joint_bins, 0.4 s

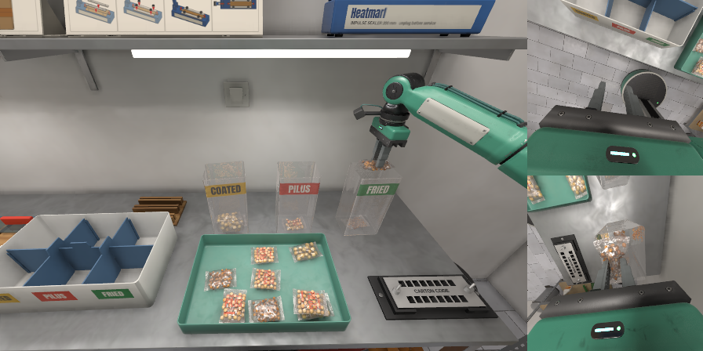R joints 96 56 -80 80 91 -105 -59, 643 -442 1104, 0 0 -100, 99 -11 0, 19. L joints 134 101 -100 133 103 -113 36, 329 470 1126, 15 0 -99, 2 -100 0, 36. Torso joints 627. Base. Head -9 34. Camera 141 -13 1436, 81 -12 -57, -15 -99 0

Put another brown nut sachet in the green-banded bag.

128 127 127 112 124 130 112 44 128 129 128 128 127 128 128 83 129 128 128 128 128 128
